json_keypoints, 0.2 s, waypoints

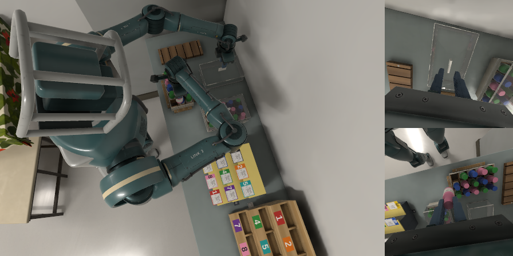R 314 83 1018, -1 0 -100, 20 98 -1, 20. L 586 167 926, -1 -1 -100, -23 -97 1, 25. Base. Camera 171 -325 1973, 12 25 -96, 89 -46 0
{"right": {"points": [315.2, 83.4, 1137.9, 310.4, 63.5, 1018.0, 318.4, 102.3, 1017.8]}, "left": {"points": [586.9, 168.3, 1045.8, 580.8, 145.4, 926.1, 590.9, 188.8, 925.5]}, "base": [0.0, 0.0, 0.000]}

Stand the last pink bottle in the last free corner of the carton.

{"right": {"points": [297.4, 114.1, 1117.9, 294.9, 104.6, 997.9, 298.9, 124.2, 997.9]}, "left": {"points": [587.3, 166.8, 1035.8, 582.7, 144.4, 915.9, 592.6, 187.9, 915.7]}, "base": [-0.5, 0.1, 0.000]}
